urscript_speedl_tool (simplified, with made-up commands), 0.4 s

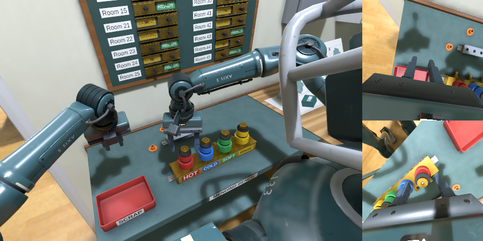R -18 425 438, 0 100 -2, -100 0 2, 65. L -234 391 429, -16 93 33, 89 0 45, 30. Base. Camera 552, -4 59 81, 100 7 0

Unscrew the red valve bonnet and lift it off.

right: speedl(in_tool([-0.006, 0.002, 0.132, 0.00, -0.01, 0.73]), a=5)
right: rq_move(105)
left: speedl(in_tool([0.000, 0.000, 0.000, 0.00, 0.00, 0.00]), a=5)
left: rq_move(186)
set_base([0.000, 0.000, 0.000])
